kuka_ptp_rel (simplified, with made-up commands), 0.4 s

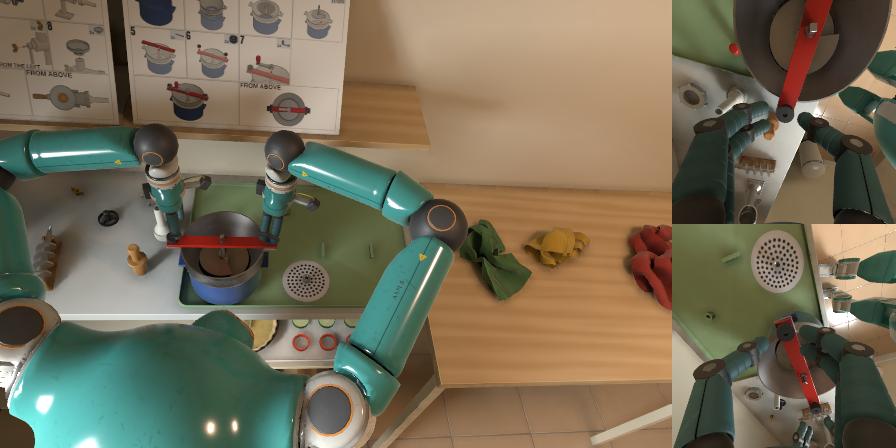R joints 114 49 -82 101 -70 84 77, 427 -43 208, -1 6 -100, -100 4 1, 33, tips 0 -25 145, 12 25 147, -12 25 147. L joints 92 63 -56 120 -78 101 -75, 380 159 207, 2 1 -100, -89 -45 -2, 31, tips 0 24 146, 12 -25 147, -12 -23 147. Torso joints 474. Base. Camera -162 -180 1033, 61 1 -79, 18 -98 13

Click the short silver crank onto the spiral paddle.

R: PTP_REL {A1 -7.60, A2 8.22, A3 8.07, A4 4.62, A5 -0.11, A6 -3.44, A7 -39.49}
R: GRIP(34.9)
L: PTP_REL {A1 7.65, A2 -10.63, A3 -7.29, A4 -10.20, A5 -7.29, A6 -0.08, A7 14.45}
L: GRIP(30.7)
